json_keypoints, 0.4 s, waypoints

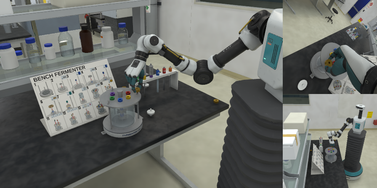R 531 -276 199, 0 0 -100, 64 77 0, 12, tips 15 28 124, 15 66 125, 6 45 62, -10 43 56, -22 42 51. Base. Camera 567 758 710, -5 -88 -46, -100 7 -4
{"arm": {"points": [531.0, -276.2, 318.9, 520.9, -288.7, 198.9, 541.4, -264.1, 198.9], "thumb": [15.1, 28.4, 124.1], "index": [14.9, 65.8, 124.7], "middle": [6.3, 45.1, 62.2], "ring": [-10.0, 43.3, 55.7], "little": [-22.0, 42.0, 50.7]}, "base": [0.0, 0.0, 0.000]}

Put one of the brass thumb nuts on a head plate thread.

{"arm": {"points": [530.2, -276.3, 309.5, 524.0, -284.2, 189.5, 536.7, -268.8, 189.5], "thumb": [16.9, 44.5, 119.2], "index": [17.4, 50.0, 119.9], "middle": [6.3, 44.4, 62.9], "ring": [-10.4, 42.7, 55.9], "little": [-21.6, 42.0, 50.6]}, "base": [-0.1, 0.0, 0.000]}
